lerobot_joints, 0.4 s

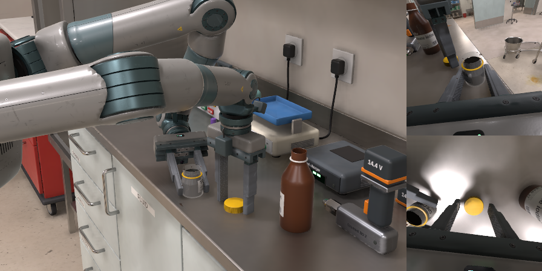R joints 102 -17 -109 67 110 -74 -159, 559 233 18, 0 0 -100, 85 -53 0, 70. L joints 111 18 146 130 89 95 163, 451 270 20, 47 -81 -34, -86 -50 0, 49. Torso joints 677. Camera 827 -852 613, -28 89 -37, 96 29 -2
{"right_j1.pos": 101.6, "right_j2.pos": -16.9, "right_j3.pos": -109.4, "right_j4.pos": 67.3, "right_j5.pos": 109.7, "right_j6.pos": -73.7, "right_j7.pos": -158.6, "right_grip.pos": 55, "left_j1.pos": 110.9, "left_j2.pos": 18.1, "left_j3.pos": 146.5, "left_j4.pos": 129.7, "left_j5.pos": 89.5, "left_j6.pos": 95.4, "left_j7.pos": 162.5, "left_grip.pos": 38, "t1.pos": 677.4}

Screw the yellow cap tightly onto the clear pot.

{"right_j1.pos": 101.5, "right_j2.pos": -16.9, "right_j3.pos": -109.5, "right_j4.pos": 67.3, "right_j5.pos": 109.7, "right_j6.pos": -73.7, "right_j7.pos": -158.5, "right_grip.pos": 30, "left_j1.pos": 110.9, "left_j2.pos": 18.1, "left_j3.pos": 146.5, "left_j4.pos": 129.7, "left_j5.pos": 89.5, "left_j6.pos": 95.4, "left_j7.pos": 162.5, "left_grip.pos": 31, "t1.pos": 677.4}
